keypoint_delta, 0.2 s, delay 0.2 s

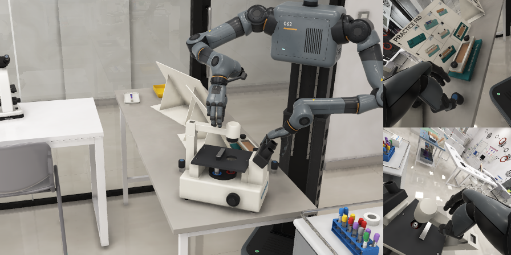R 118 740 1805, 5 100 -3, -32 -1 -95, 37, tips 17 21 123, 26 74 125, 6 74 124, -13 42 58. L 374 962 2006, -1 100 1, 92 1 -38, 45, tips 17 -16 123, 26 -78 125, 6 -78 124, -13 -40 67. Base. Camera 1059, 1 39 92, 100 -2 0

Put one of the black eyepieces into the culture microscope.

R469446544494500510500499491t500495500i501504500m500503501r500499508 L500500500504500498496500502t500500500i500500500m500500500r500500500 B500500500
